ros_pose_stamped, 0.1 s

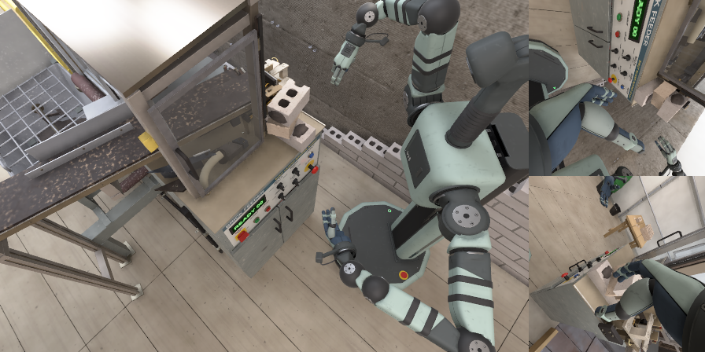R 314 -340 1219, 11 -9 -99, 61 80 -1, 59, tips 12 3 104, 20 75 105, 6 75 105, -8 34 55. L 400 133 1132, 9 -95 29, -11 28 95, 81, tips 12 11 103, 18 -89 104, 3 -90 105, -10 -90 102. Camera 523 471 2043, 7 -46 -88, -100 1 -9
right_pose: {position: {x: 0.3138, y: -0.3398, z: 1.2190}, orientation: {x: 0.319, y: 0.945, z: -0.025, w: 0.066}}
right_gripper: {position: 0.0592}
right_thumb: {thumb_x: 0.0123, thumb_y: 0.0034, thumb_z: 0.1044}
right_index: {index_x: 0.0196, index_y: 0.0752, index_z: 0.1055}
right_middle: {middle_x: 0.0055, middle_y: 0.0753, middle_z: 0.1051}
right_ring: {ring_x: -0.0081, ring_y: 0.0337, ring_z: 0.0551}
left_pose: {position: {x: 0.4004, y: 0.1331, z: 1.1317}, orientation: {x: 0.596, y: 0.002, z: 0.071, w: 0.800}}
left_gripper: {position: 0.0806}
left_thumb: {thumb_x: 0.0123, thumb_y: 0.0109, thumb_z: 0.1031}
left_index: {index_x: 0.0178, index_y: -0.0893, index_z: 0.1041}
left_middle: {middle_x: 0.0029, middle_y: -0.0900, middle_z: 0.1052}
left_ring: {ring_x: -0.0103, ring_y: -0.0904, ring_z: 0.1022}

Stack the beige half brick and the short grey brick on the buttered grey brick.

right_pose: {position: {x: 0.3075, y: -0.3479, z: 1.2177}, orientation: {x: 0.319, y: 0.945, z: -0.027, w: 0.065}}
right_gripper: {position: 0.0602}
right_thumb: {thumb_x: 0.0124, thumb_y: 0.0028, thumb_z: 0.1043}
right_index: {index_x: 0.0195, index_y: 0.0756, index_z: 0.1054}
right_middle: {middle_x: 0.0056, middle_y: 0.0758, middle_z: 0.1051}
right_ring: {ring_x: -0.0081, ring_y: 0.0338, ring_z: 0.0544}
left_pose: {position: {x: 0.4007, y: 0.1333, z: 1.1319}, orientation: {x: 0.596, y: 0.002, z: 0.071, w: 0.800}}
left_thumb: {thumb_x: 0.0132, thumb_y: 0.0111, thumb_z: 0.1024}
left_index: {index_x: 0.0177, index_y: -0.0890, index_z: 0.1045}
left_middle: {middle_x: 0.0035, middle_y: -0.0898, middle_z: 0.1058}
left_ring: {ring_x: -0.0102, ring_y: -0.0904, ring_z: 0.1023}
